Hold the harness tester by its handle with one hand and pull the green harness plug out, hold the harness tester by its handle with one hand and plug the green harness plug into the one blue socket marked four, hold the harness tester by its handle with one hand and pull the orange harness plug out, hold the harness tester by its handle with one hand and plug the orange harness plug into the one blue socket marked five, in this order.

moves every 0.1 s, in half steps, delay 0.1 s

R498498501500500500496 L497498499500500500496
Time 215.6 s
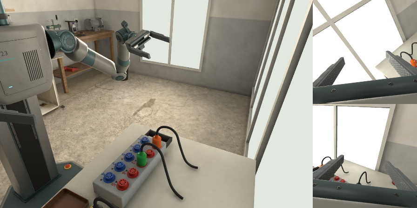C528 R431566331600507496496499400128e321634333 L506552481571507430434541437128e439615575

R504504507502502503500 L499506496501500504500
R516510516504504509493 L503518486503498512489
R535522530505506518500 L508536473507496524500
R550534541506508527493 L513554462511492534493
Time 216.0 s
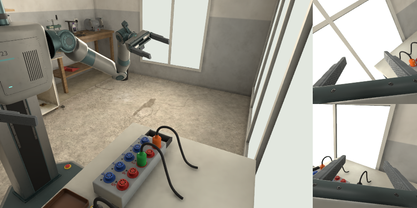C528 R433567333599511495494501400117e325633333 L507554479571512430432538437117e441613575

R559542552508510533500 L515566454514492541500
R562544555510512537493 L515572451514490546492
R563544557510514537500 L513572452515490548500
R563544557510514537493 L512572453515490548493
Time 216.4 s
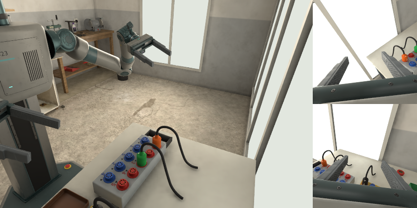C528 R443575342595530490488504401103e343629331 L510566471569533435428525436102e451603573

R562544559510512537500e628450500 L512572453515490548500
R562544559511512538492e615434487 L511572452515490548493
R560542560511512538500e600420476 L510572450515492548500
R558544557511512538493e591412474 L507570449515492548493
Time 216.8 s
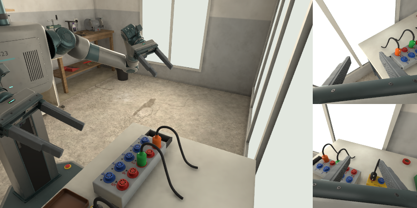C528 R454582351586549485480506402088e362620330 L512578464560556443426511433088e463598564

R558544557510512537500e589410481 L507570449515492548500
R558544557510512537493e589410488 L507568449515492548492
R559542559510512537500e589410495 L506568448514492546500e548492414
R559542559511512538493e587410504 L506568448514490546493e545476431
